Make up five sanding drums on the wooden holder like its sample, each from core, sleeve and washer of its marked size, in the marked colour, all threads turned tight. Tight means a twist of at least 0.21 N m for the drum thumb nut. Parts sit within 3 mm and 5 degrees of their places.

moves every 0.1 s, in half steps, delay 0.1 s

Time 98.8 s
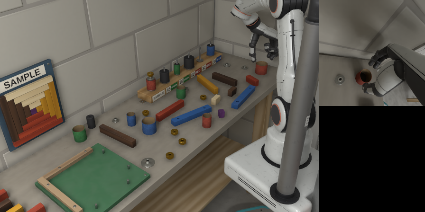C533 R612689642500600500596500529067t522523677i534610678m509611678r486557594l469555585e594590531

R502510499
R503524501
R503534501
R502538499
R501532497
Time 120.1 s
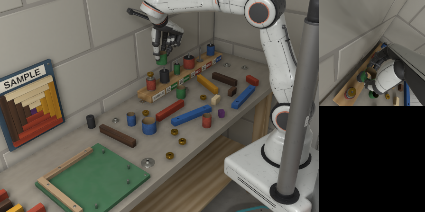C533 R494664611487599506551501586039t521535676i534595678m509595678r486560580l469560572e573589515

R523516519502504499500
R512510508
hold
hold
hold
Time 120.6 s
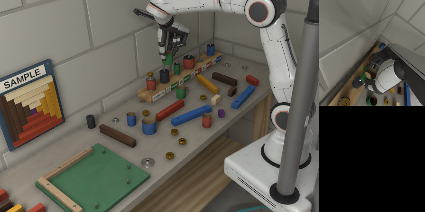C533 R499667616488599507554501584039t521535676i534595678m509595678r486560580l469560572e573589517

R495500498
R488500496502500499500t501520495r499501500
R483504496
R483508496503500501500
R490518498
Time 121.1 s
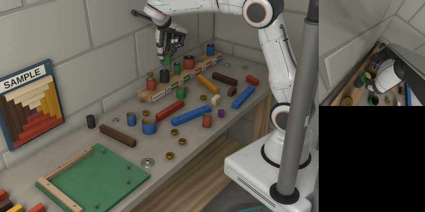C533 R496667616489599508554499584039t521535676i534595678m509595678r485560580l469560572e571590517

R499524498
R502526499
R502524499
R504516498
R504508500
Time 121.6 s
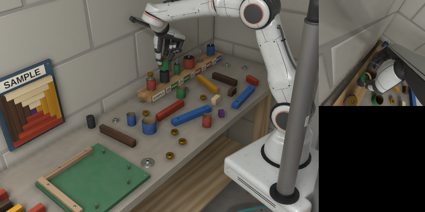C533 R495674616488599509554499584039t521535676i534595678m509595678r485561580l469560572e570591518

R503502501
R502500499
hold
hold
hold
R504502498
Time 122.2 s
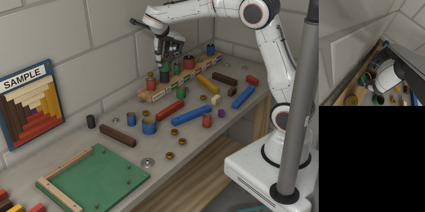C533 R495676616488599509554499584039t521535676i534595678m509595678r485561580l469560572e569591518

R504506498
R502508499
R503510501
R504510498
R504514498
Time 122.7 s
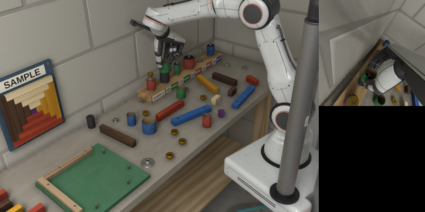C533 R495677616488599509554499584039t521535676i534595678m509595678r485561580l469560572e569591519

R502518499
R502498499500500500500
Rt502519496i498486496
hold
hold
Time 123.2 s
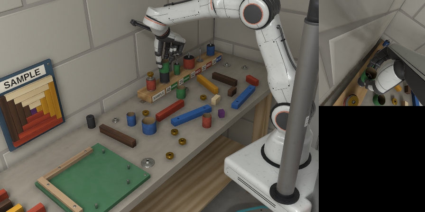C533 R495677616488599509553499584039t521535676i534595678m509595678r485561580l469560572e569591518

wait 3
R504498498
R506496498
R506500498502500499500
R504504498
R501508497
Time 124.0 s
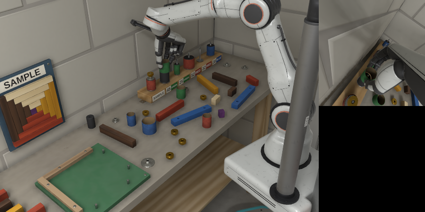C533 R495677616488599509553498585039t521534676i534594678m509595677r485561580l469560572e570591518

R501512497502500499500
R502516499
R502498499
hold
hold
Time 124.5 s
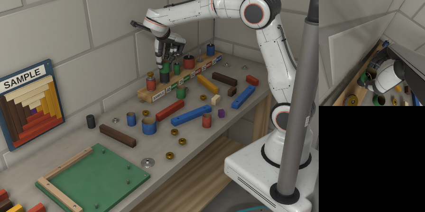C533 R495677616488599510553497584039t521534676i534594678m509595677r485561580l469560572e570591518

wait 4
R502502499
R502504499
hold
R502504499
hold
R504502498
hold
R502500499
R499498498
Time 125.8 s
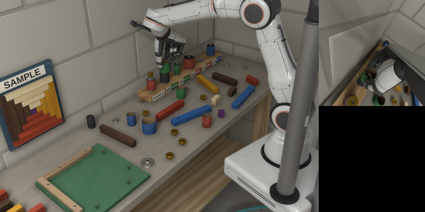C533 R495677616488599510553497585039t521534676i534594678m509595677r485561580l469560572e570591518

R501500497
R502498499
R501496502
R499500503
R501502502
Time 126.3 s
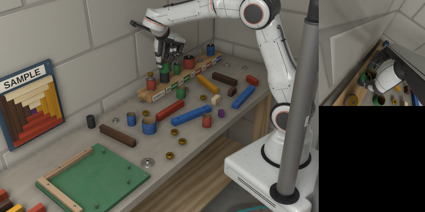C533 R495677616489599510553497584039t521534676i534594678m509595677r485561580l469560572e569591518

R502504499
R504504498
R506504498
R504504498
R504502500
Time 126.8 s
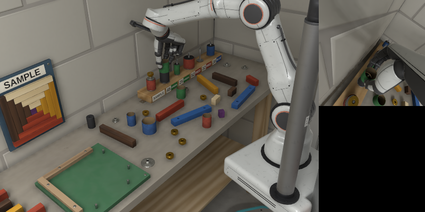C533 R495677616488599511553497585039t521534676i534594678m509595677r485561580l469560572e569591518

R505502502
R504500500
R508498499
R508500499
hold
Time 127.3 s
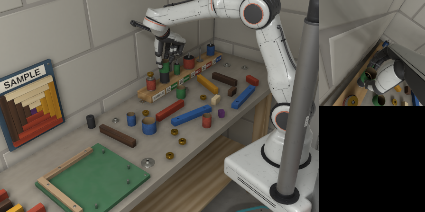C533 R495677616488599510553497585039t521534676i534594678m509595677r485561580l469560572e570591518

R503498497
hold
R501502497
R500504500
R502504499
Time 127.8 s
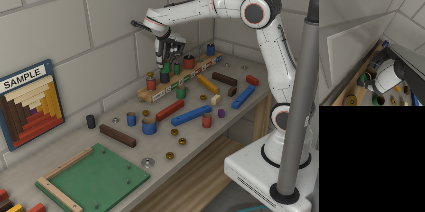C533 R496677616488599511553497584039t521534676i534594678m509595677r485561580l469560572e570590518

R501506497
R501504497
R501502497
R500502496
R500502494
R498498496
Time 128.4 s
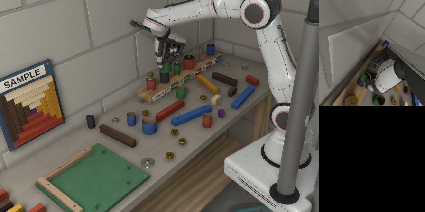C533 R495677615488599511553497584039t521534676i534594678m509595677r485561580l469560572e570591518

R499500498
hold
R500496500
R499498503
R501502502
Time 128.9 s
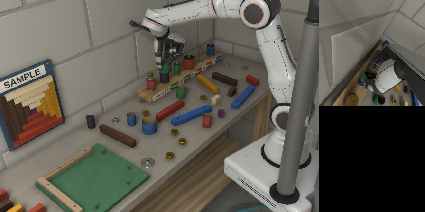C533 R495677615489599511553497584039t521534676i534594678m509595677r485561580l469560572e570591518

R502504499
R504506498
hold
R504506500
hold
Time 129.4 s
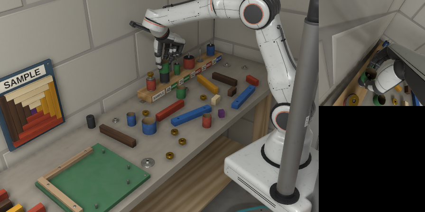C533 R495677615489599511553497585039t521534676i534594678m509594677r485561580l469560572e569591518

R502506499
hold
hold
R504508498502502499500
R504508498504502498500
R502506504
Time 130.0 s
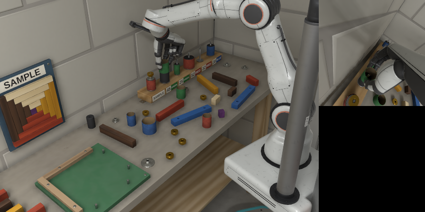C533 R495677615489599512554496584039t521534676i534594678m509594677r485561580l469560572e569591518

R503506503499500498500
R504506500
R504500498
R504500498
R504504498
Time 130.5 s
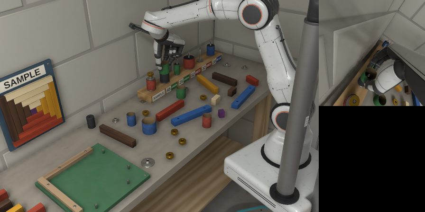C533 R495678616490599512554495584039t521534676i534594678m509594677r485561580l469560572e569591518

R502506499
R502508499
hold
R504504498
hold
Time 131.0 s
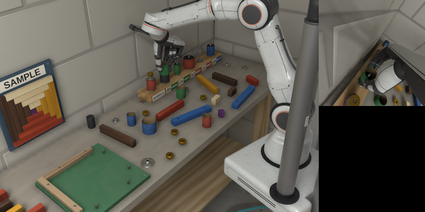C533 R495680616490599512554495584039t521534676i534594678m509594677r485561580l469560572e568591518

R504504498
R502504499
R502504499
R502504499
R504504498
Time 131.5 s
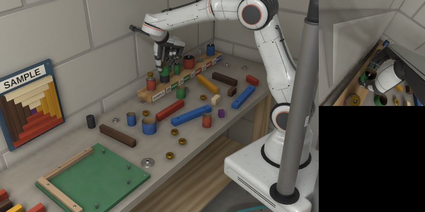C533 R495681616490599512554495584039t521534676i534594678m509594677r485561580l469560572e568591518

R504504498
R503504501
R503504501
Rm500494498
R502504499
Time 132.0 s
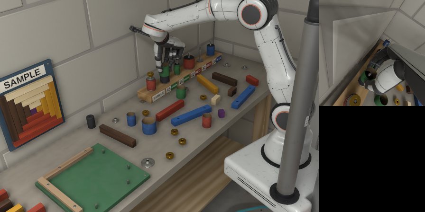C533 R495681616490599512554495584039t521534676i534594678m509594677r485561580l469560572e568591519

hold
R502502499
R503502501501500502500
R504504500
hold
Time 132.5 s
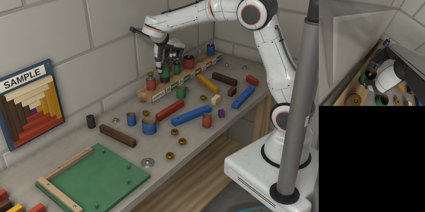C533 R495682616489599512554495584039t521534676i534594678m509594677r485561580l469560572e568592519

R502502499500500500500
R502504499498500501500
hold
R503502501
R503502501500500500500
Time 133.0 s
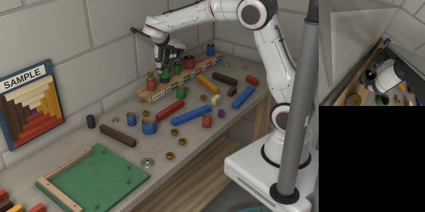C533 R495684616489599511554497584039t521534676i534594678m509594677r485561580l469560572e568592519

R502502499
R502504499
hold
R502502499
R504502498
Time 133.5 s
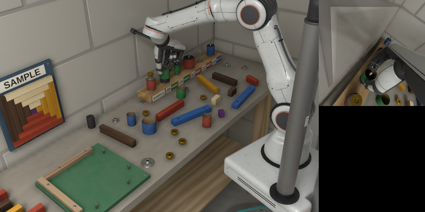C533 R495685616489599511554497584039t521534676i534594678m509594677r485561580l469560572e568592519

R504504498
R502504499500500500500
R502504499
R502506499
R504506498
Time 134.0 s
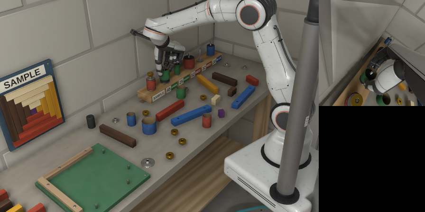C533 R495686616489599511554497584039t521534676i534594678m509594677r485561580l469560572e567592520

R504506498
R502504499
R502506499
R502506499
R502506499501500497500
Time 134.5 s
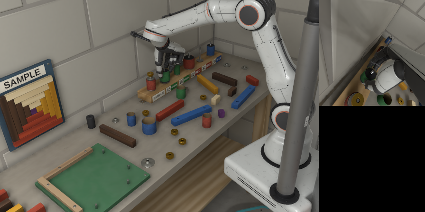C533 R495688616489599511554497584039t521534676i534594678m509594677r485561580l469560572e567592520

R502506499
R502506499
R504506498
R504508498
R502508499
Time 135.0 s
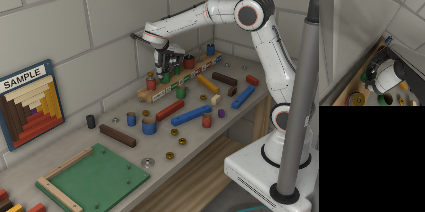C533 R495690616490599511554496584039t521534676i534594678m509595677r485561580l469560572e566593520

R502508499498500501500
hold
R504508500498500501500
R504508500498500501500
R504508498498500501500
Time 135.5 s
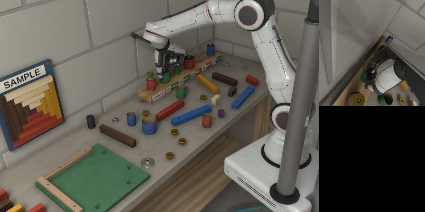C533 R495690616489599510554498584039t521534676i534594678m509595677r485561580l469560572e566593520

R502498499500500500500
hold
hold
hold
hold
Rt502514498i499491498m500496499
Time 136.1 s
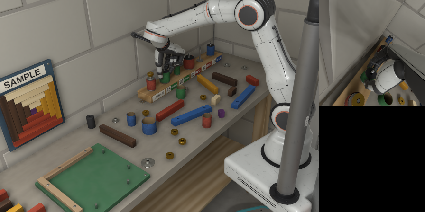C533 R495689616489599509554498584039t521534676i534594678m509595677r485561580l469560572e566593520

Rt500503500i500498500m500499500
Rt500499500i500501500m500501500
Rt500499500i500501500m500501500
Rt500498500i500502500m500502500
Rt500498500i500502500m500502500
Rt500495500i499508500m500507500r500499502l500499502
Rr501496505l501496504
Rt501499500i500505500r500497509l500498506
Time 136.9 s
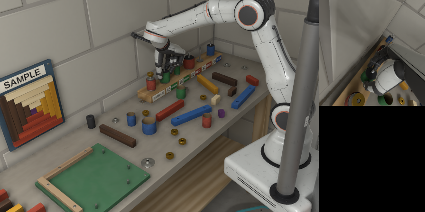C533 R495690616489599509554498584051t520529677i534601678m509601678r485560581l468559573e566593520

Rr500499506l502497505
Rr500500504l501499507
Rt500501500r500500503l501499506
Rr500499504l500501504
Rr500500503l501500502
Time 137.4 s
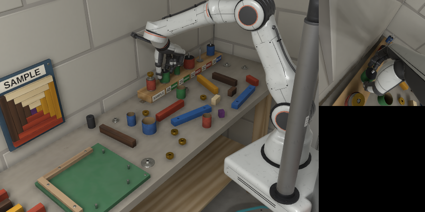C533 R495690616489599509554498584054t521529677i534604678m509604678r486557590l469555583e566593520

Rr500500503
R502494499
R502476499
R502456499
R500436496
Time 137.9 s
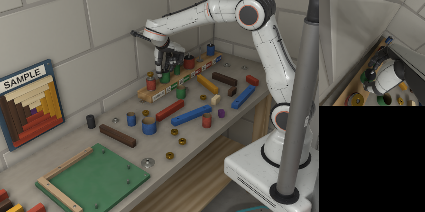C533 R495686616489599510554498584053t521529677i534604678m509604678r486557593l470555584e567592520

R491424489501498502500
R476424473501496502500
R459438459501494502500
R442462444501494502500
R428484431501494502500
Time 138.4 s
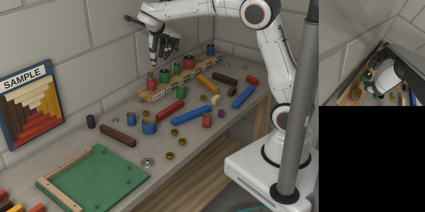C533 R488669609487599510551498586053t521529677i534604678m509604678r486557593l470555584e569590516

R419506421502492504500
R418518417500490506500
R418526419500490506500
R419530421500490506500
R420532423500490504500
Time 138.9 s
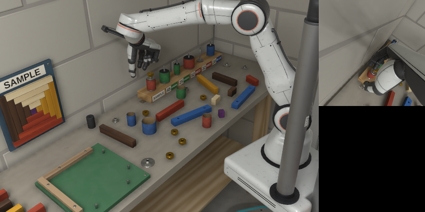C533 R465672588483598511544498590053t521529677i534604678m509604678r486557593l470555584e561593512

R419532421500490506500
R421532420499490507500
R422530422499490507500
R420530423500490506500
R423530424500490506500
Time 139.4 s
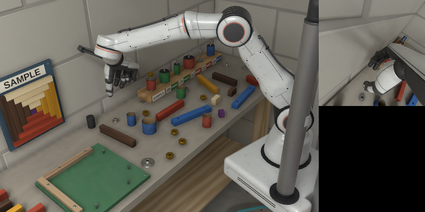C533 R441681566478597510537498593053t521529677i534604678m509604678r486557593l470555584e549599507

R426528427498492505500
R434524435500494504500
R443520446500494504500
R456516458
R470510469
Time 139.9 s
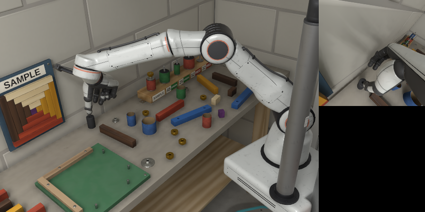C533 R423688548475596509531499595053t521529677i534604678m509604678r486557593l470555584e536609501

R481506482499498503500
R492502490
hold
hold
R503496501
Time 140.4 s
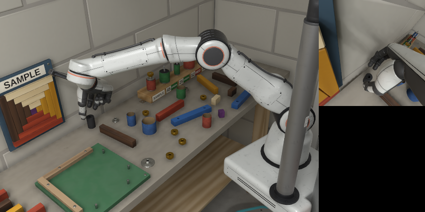C533 R419690545474596509530500595053t521529677i534604678m509604678r486557593l470555584e532613500

R503500501t500504500i500495499m500497500
R506510500t500505500m500496500
R508522499m500496500
R506530500t500504499m500499500
R504534500t500499500i500501500
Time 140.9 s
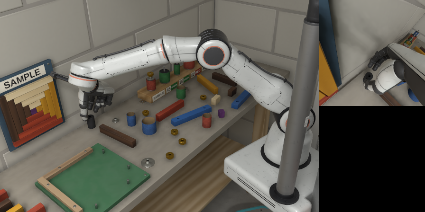C533 R419693545474596508530500595044t521534677i534599678m509600678r486557593l470555584e532613500

R504532500t500502500i499500500m500499500
R502520499t501509499i499496500m500495499r500501497l500501498
Rt501517497i499492499m500492498r500500496l501500496
R502498499t500497500i501500500m500500501r500500501l500500501
hold
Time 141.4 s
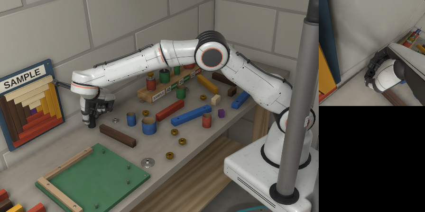C533 R419699545474596509530500595027t522546675i533594677m509594676r486557590l470556582e531614500

Ri501504501m500505501
Rt500502501i500497501m500496500
Rt500504501
Rt500505500i500495500
Rt500505500i500494500m500495500
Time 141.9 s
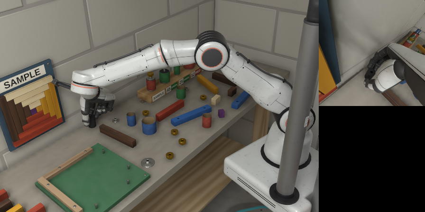C533 R419699545474596508530500595035t522539677i534595678m509594678r486557594l470556585e531614500

Rt500505500i500494500m500495500
Ri500494500m500495500
Rt499504500i500494500m500499500
Rt500502499i500498499m500499499
Rt501512497i499495498m500495498r500500498l501500498
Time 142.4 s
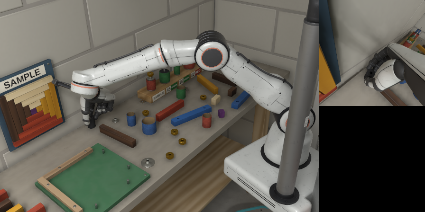C533 R419699545474596508530500595025t521542677i534588679m509590678r486557594l470556585e531614500

Rt502519494i498492497m500491496r500500496l501500496
Rr500500496
Ri498491498m500491497r500500496l501501496
Rr500500496l501501496
Rr500500496
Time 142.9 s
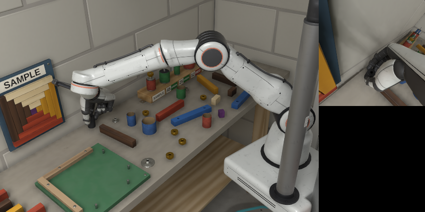C533 R419699545474596508530500595022t522545676i534588678m509589678r486557589l470556580e531614500

Ri499491497r500501496l500501497
R504496498r500501496l500501497
R504488498
R504480500r499501496l500501497
R510476504
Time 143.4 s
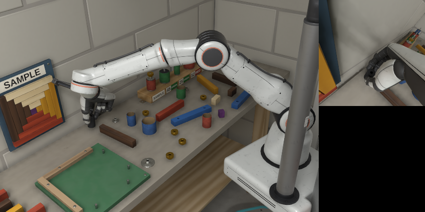C533 R419698545474596508530500595022t522545676i534587678m509589678r486558583l470558575e531614500

R522476510
R537480517r500502499l500501499
R551482524500502500500l500501499
R568480532500504500500t502520494i498490497m499489496r500502499
R585476542500504500500t502522493i498489496m499488495r499502499
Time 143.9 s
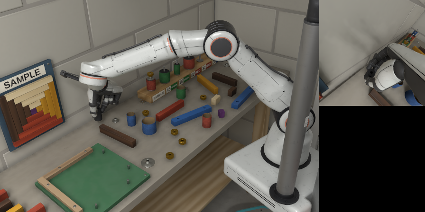C533 R428693549474596509531500595022t522545676i534587678m509589678r486560580l469559573e538607501

R597476550500506500500t503524493i497488496
R606474555500508500500
R609474558499508498500
R608474561501508497500
R608476565501508497500
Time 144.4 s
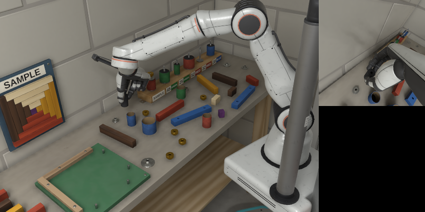C533 R456687564473596510536501593021t522545676i533587678m509588678r485561579l469560572e559593504

R607476568501508497500
R600474569501510497500
R597474572501510497500
R597474576501510497500
R597474581501510497500
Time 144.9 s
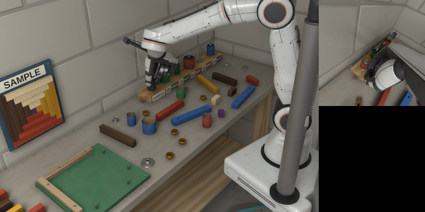C533 R484681584474596511543501590021t522545676i533587678m509588678r485561579l469560572e578586505

R589474584502510499500
R587474589502510499500
R584474593501510497500
R581474594501510497500
R577474596502510499500
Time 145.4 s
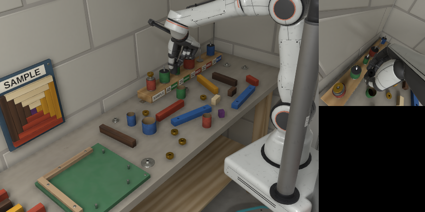C533 R508674608475596513550501587021t522545676i533587678m509588678r485561579l469560572e588584505

R575474601504510498500
R572474604504510498500
R565474603502510499500
R563474604502508499500
R562476606504508498500
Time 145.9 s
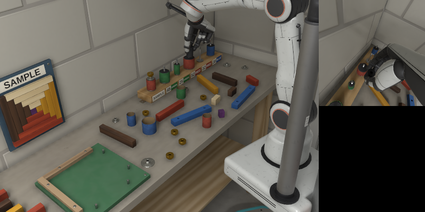C533 R527668636477596514557502582021t522545676i533587678m509588678r485561579l469560572e587585512

R557482600
R552486593504506498500
R544494579
R533502562
R521508541504502500500
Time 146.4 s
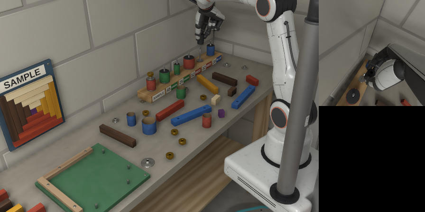C533 R541665660478596515560501580021t522545676i533587678m509588678r485561579l469560572e584590527

R512512523
hold
hold
R500496500
R500498500
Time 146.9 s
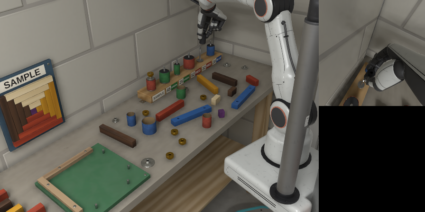C533 R543667665478596517561500579021t522545676i533587678m509588678r485561579l469560572e583592531

hold
R495500498499502498500
R490500498498500496500
R489500500
R491500499498500496500
